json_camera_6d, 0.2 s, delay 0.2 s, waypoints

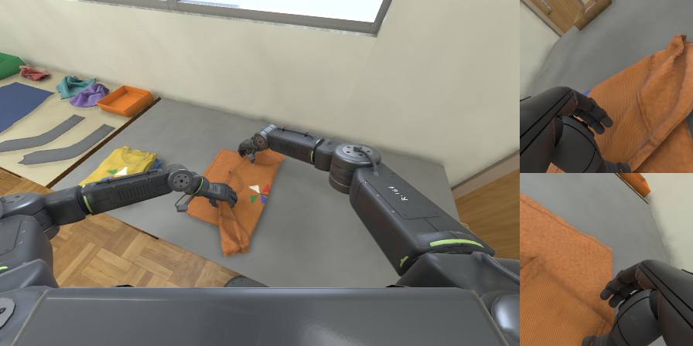R -55 -66 763, 0 58 82, -75 -54 39, 43, tips 12 12 105, 18 67 105, 3 67 105, -11 68 102, -24 70 92. L -129 117 633, 4 58 82, -100 7 0, 43, tips 13 -12 105, 18 -67 106, 4 -67 106, -11 -67 102, -23 -69 92. Base. Head 0 54. Camera 1401, 0 -58 -82
{"right": {"position": [-0.055, -0.066, 0.763], "rotation": [-0.664, 0.612, -0.430, -0.748, -0.540, 0.386], "gripper": 0.043, "thumb": [0.012, 0.012, 0.105], "index": [0.018, 0.067, 0.105], "middle": [0.003, 0.067, 0.105], "ring": [-0.011, 0.068, 0.102], "little": [-0.024, 0.070, 0.092]}, "left": {"position": [-0.129, 0.117, 0.633], "rotation": [0.059, 0.814, -0.578, -0.998, 0.069, -0.003], "gripper": 0.043, "thumb": [0.013, -0.012, 0.105], "index": [0.018, -0.067, 0.106], "middle": [0.004, -0.067, 0.106], "ring": [-0.011, -0.067, 0.102], "little": [-0.023, -0.069, 0.092]}, "base": [0.000, 0.000, 0.000], "head": [0.001, 0.951]}

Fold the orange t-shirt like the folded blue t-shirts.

{"right": {"position": [-0.055, -0.064, 0.766], "rotation": [-0.670, 0.605, -0.430, -0.743, -0.548, 0.385], "gripper": 0.043, "thumb": [0.012, 0.012, 0.105], "index": [0.018, 0.067, 0.105], "middle": [0.003, 0.066, 0.105], "ring": [-0.011, 0.068, 0.102], "little": [-0.024, 0.069, 0.092]}, "left": {"position": [-0.130, 0.119, 0.635], "rotation": [0.065, 0.815, -0.576, -0.997, 0.074, -0.008], "gripper": 0.043, "thumb": [0.013, -0.012, 0.105], "index": [0.018, -0.067, 0.106], "middle": [0.004, -0.067, 0.106], "ring": [-0.011, -0.066, 0.102], "little": [-0.023, -0.069, 0.092]}, "base": [0.000, 0.000, -0.001], "head": [0.001, 0.951]}
